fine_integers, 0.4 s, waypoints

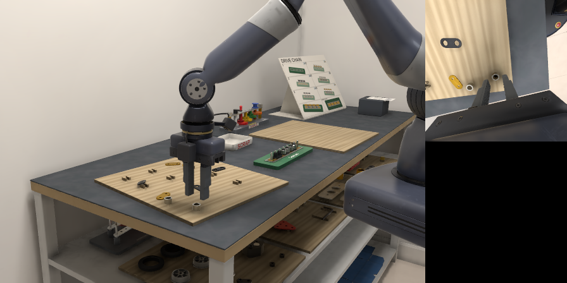R 342 414 51, 0 1 -100, -94 -33 -1, 30. Base. Camera -371 875 381, 79 -56 -25, -57 -82 1
34215,41430,5074,-25527,18176,-4,2981,0,0,0

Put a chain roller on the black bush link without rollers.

34340,41474,2325,-25530,18174,-5,2981,-5,5,0
